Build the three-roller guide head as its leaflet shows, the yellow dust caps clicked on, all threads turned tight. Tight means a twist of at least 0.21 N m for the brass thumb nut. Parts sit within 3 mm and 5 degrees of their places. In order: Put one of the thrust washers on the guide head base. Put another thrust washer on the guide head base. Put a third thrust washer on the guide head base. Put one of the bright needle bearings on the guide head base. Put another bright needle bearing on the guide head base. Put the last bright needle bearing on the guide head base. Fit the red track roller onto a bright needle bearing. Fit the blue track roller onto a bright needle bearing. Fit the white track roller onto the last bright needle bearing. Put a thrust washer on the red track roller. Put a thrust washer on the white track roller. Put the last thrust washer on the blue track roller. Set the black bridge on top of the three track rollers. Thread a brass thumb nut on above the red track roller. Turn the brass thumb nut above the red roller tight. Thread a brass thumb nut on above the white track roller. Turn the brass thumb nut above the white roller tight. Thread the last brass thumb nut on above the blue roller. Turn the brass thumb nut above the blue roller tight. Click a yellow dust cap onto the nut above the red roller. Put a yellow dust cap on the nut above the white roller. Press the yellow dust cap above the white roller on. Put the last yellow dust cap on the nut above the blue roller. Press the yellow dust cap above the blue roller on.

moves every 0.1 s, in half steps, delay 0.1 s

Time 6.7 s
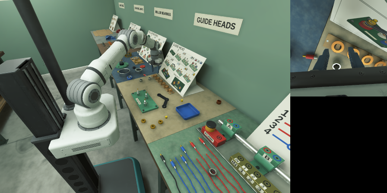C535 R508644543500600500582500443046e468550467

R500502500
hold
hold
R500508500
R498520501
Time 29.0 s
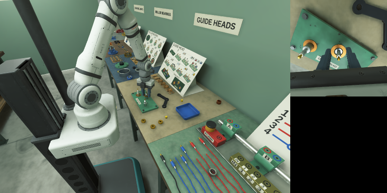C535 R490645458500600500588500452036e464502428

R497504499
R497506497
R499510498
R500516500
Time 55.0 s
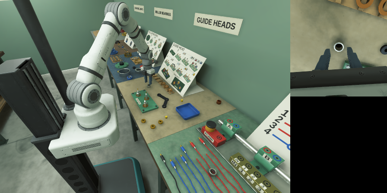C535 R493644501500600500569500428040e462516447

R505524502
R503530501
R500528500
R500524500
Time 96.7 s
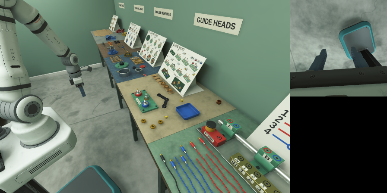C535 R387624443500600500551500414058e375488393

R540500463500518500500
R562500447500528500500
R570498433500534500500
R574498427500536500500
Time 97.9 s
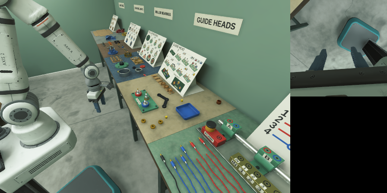C535 R433624402499600501480501402058e392486375

R577500424497536499500
R572500420497538499500
R568500415497538499500
R560498411499536498500
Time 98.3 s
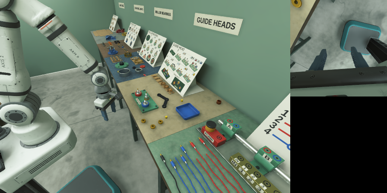C535 R448624384499600501454500411058e399488370

R554498407499536498500
R549500404497536499500
R544500406498536501500
R535500424498528501500
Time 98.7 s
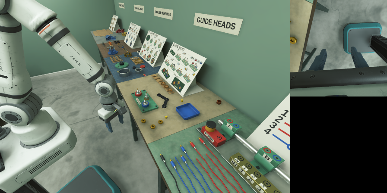C535 R459624364499600501433500426058e405490362

R524500447497520499500
R512500473
hold
hold
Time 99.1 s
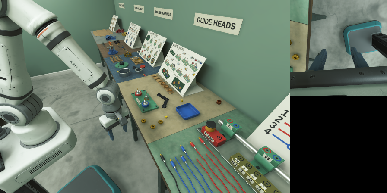C535 R462624357500600500426500432058e407490359

hold
R500500500500502500500 B501500502
B505500506
R500500500500500500500 B511500514
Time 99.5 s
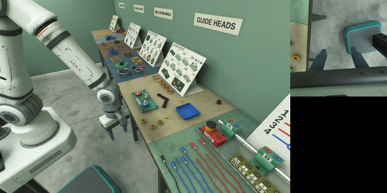C535 R462624358500600500426500433058e407490360

B516500525
R501500504 B522501537
B527501549
B532502559
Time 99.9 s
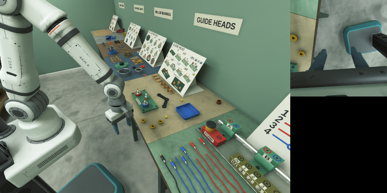C535 R467624370500600500429500429058e412490369

B537503569
R501500502 B542504577
B546505584
B548506590
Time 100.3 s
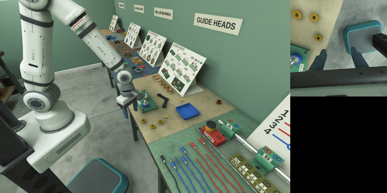C535 R474624399500600500440500420058e419490391

R500500500 B551507595
B554509597
B555509598
B556511598
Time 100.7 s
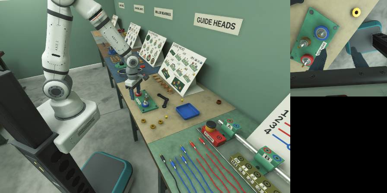C535 R475624441500600500458500409058e423490421

R498500501 B557513593
B555512584
B552512579
R504500494 B553516567
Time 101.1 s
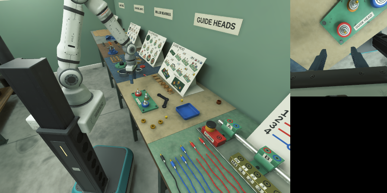C535 R466624486500600500482500402058e420490454

B551516564
B546514562
B543517553
B540520544
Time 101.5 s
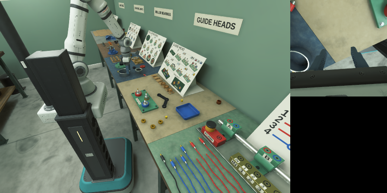C535 R451624522500600500501500400058e413490482

B534519544
B530520540
R503500497 B525522530
B519522524
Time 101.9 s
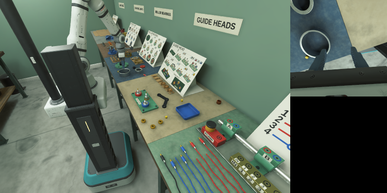C535 R437624545500600500514500401058e405490500

B513522517
B508524506
B502524497
hold
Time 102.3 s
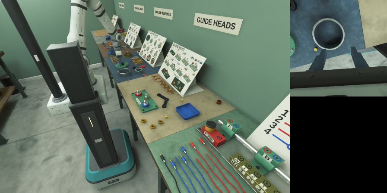C535 R432624553500600500519500402058e402490506

hold
R501500497
R500500500
hold
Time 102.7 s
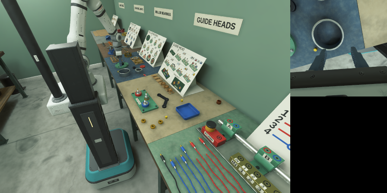C535 R432624552500600500518500402058e402490506

hold
B501500500
B504500500
B508500502
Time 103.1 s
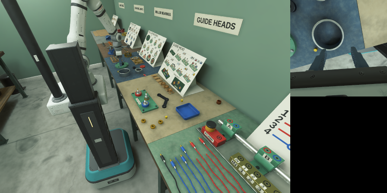C535 R433624553500600500518500402058e402490507

B514500505
B522500505
B528500504
B533500503
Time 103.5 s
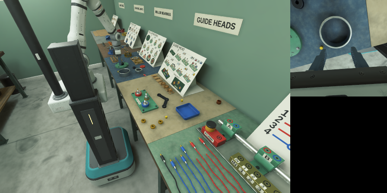C535 R428624562500600500519500402058e398490516

B538499503
B543499503
B548499504
B551499506
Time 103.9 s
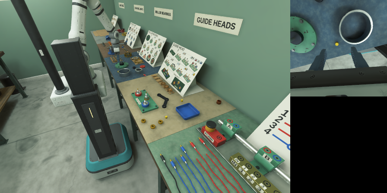C535 R422624579500600500520500402058e392490533

B552500508
B554500509
B555500508
B555500507
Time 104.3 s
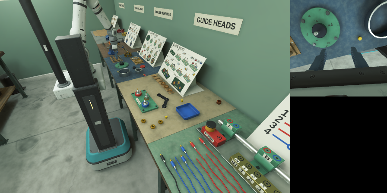C535 R412624602500600500522500402058e383490555

B554500507
B552500507
B549500506
B546501506
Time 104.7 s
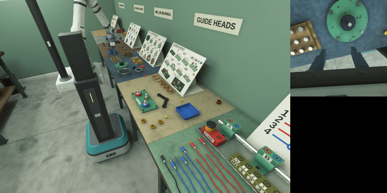C535 R403624624500600500524500403058e375490576

B542501505
B538501503
B533501501
B527501500
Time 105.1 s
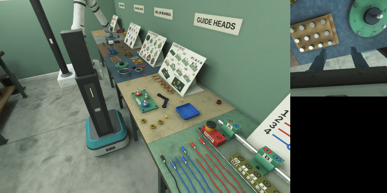C535 R395624640500600500525500403058e368490592

B521502499
B515502499
B508502499
hold
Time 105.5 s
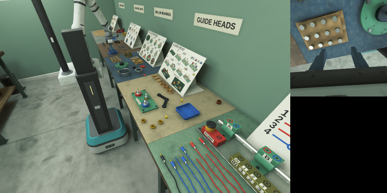C535 R393624647500600500525500403058e366490598

hold
hold
hold
hold
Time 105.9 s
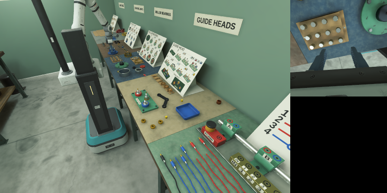C535 R393624647500600500525500403058e366490599

hold
R518500515500490500504 B500500500
R536500532500478500500
R549502542500470500500
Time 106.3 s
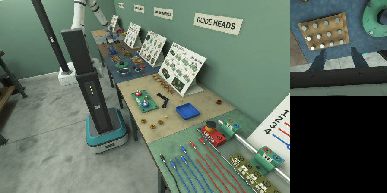C535 R396624650500600500533500406061e368492601

R554502547500466500500
R557500548500464500500
R558500550500464500500
R558502550500464500500
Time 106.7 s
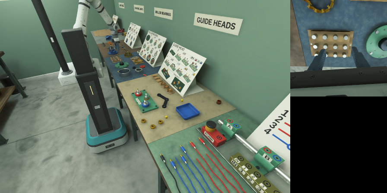C535 R408624660500600500556500417062e374497607

R558502550500464500500
R558500550500464500500
R558500550502464499500
R558502550502464499500
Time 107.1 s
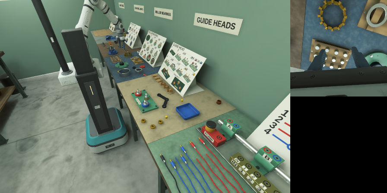C535 R421624671499600500576500436062e381503614

R558502550500466500500
R558502550499466498500
R557500548499464498500
R557500548500464500500
